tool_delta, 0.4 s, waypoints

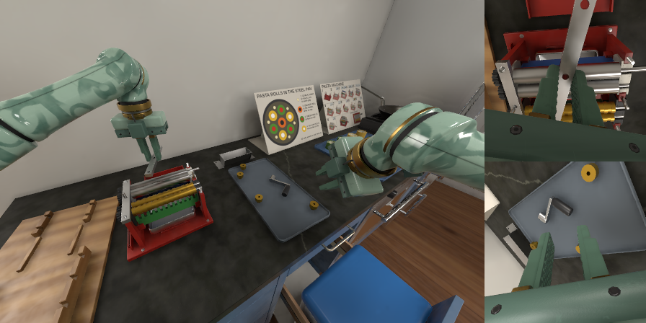R 204 266 308, -13 82 56, 8 57 -82, 26. L -255 249 391, -1 100 0, 97 1 22, 15. Base. Head -1 34. Camera 1349, 0 57 82, 100 0 0

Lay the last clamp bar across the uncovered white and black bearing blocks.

R500500500 L462581503500500474485 B500500500
